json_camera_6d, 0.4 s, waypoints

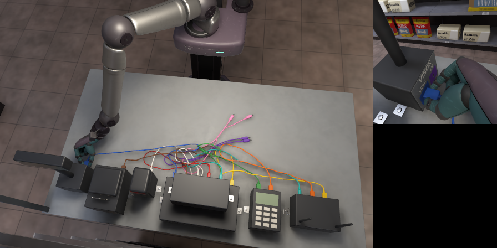R -416 161 1176, -2 92 39, -99 -7 11, 8, tips 17 30 124, 16 61 126, 7 46 63, -10 43 56, -22 42 51. Base. Camera 1950, -7 -40 -91
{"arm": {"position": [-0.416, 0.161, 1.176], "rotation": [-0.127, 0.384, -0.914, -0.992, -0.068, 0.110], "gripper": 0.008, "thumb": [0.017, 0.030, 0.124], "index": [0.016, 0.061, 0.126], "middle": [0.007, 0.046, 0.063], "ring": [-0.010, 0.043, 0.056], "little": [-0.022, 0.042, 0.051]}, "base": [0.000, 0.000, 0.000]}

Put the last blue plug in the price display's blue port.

{"arm": {"position": [-0.416, 0.162, 1.176], "rotation": [-0.129, 0.384, -0.914, -0.991, -0.068, 0.112], "gripper": 0.020, "thumb": [0.016, 0.023, 0.124], "index": [0.014, 0.071, 0.125], "middle": [0.007, 0.044, 0.067], "ring": [-0.010, 0.042, 0.059], "little": [-0.022, 0.040, 0.054]}, "base": [0.000, 0.000, 0.000]}
